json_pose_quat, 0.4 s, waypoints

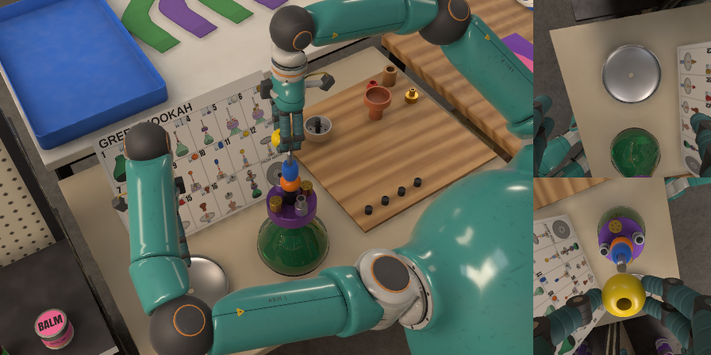R 419 158 383, 4 9 -99, -92 39 0, 34, tips 0 -26 145, 12 26 146, -12 25 147. L 453 404 273, 1 0 -100, 93 -36 1, 126, tips 0 75 145, 12 -74 147, -12 -74 147. Base. Camera -228 661 1231, 53 -37 -76, -63 -78 -5
{"right": {"position": [0.419, 0.158, 0.383], "rotation": [0.043, -0.550, 0.834, 0.028], "gripper": 0.034, "thumb": [0.000, -0.026, 0.145], "index": [0.012, 0.026, 0.146], "middle": [-0.012, 0.025, 0.147]}, "left": {"position": [0.453, 0.404, 0.273], "rotation": [0.001, 0.824, 0.567, 0.003], "gripper": 0.126, "thumb": [0.000, 0.075, 0.145], "index": [0.012, -0.074, 0.147], "middle": [-0.012, -0.074, 0.147]}, "base": [0.000, 0.000, 0.000]}

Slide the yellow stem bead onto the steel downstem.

{"right": {"position": [0.416, 0.145, 0.368], "rotation": [0.042, -0.550, 0.834, 0.025], "gripper": 0.020, "thumb": [0.000, -0.015, 0.142], "index": [0.012, 0.017, 0.144], "middle": [-0.012, 0.017, 0.144]}}
